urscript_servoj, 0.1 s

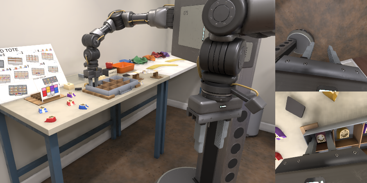R joints 90 53 -120 89 -61 0 1, 500 -455 23, 0 0 -100, -82 -58 0, 31. L joints 113 73 -119 133 -80 0 58, 349 435 152, 0 0 -100, 100 -1 0, 46. Torso joints 751. Base. Camera 646 765 425, -32 -89 -33, -94 33 1
servoj([1.5756, 0.9305, -2.0891, 1.5608, -1.0583, 0.0043, 0.0179]) # right
rq_move(182) # right
servoj([1.9708, 1.2673, -2.0773, 2.3207, -1.4024, 0.0021, 1.0123]) # left
rq_move(149) # left
set_torso([0.751])
set_base([0.000, 0.000, 0.0000])

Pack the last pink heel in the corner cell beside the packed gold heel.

servoj([1.5741, 0.9294, -2.0895, 1.5601, -1.0573, 0.0033, 0.0182]) # right
rq_move(159) # right
servoj([1.9710, 1.2662, -2.0771, 2.3199, -1.4026, 0.0032, 1.0125]) # left
set_base([0.000, 0.000, 0.0001])
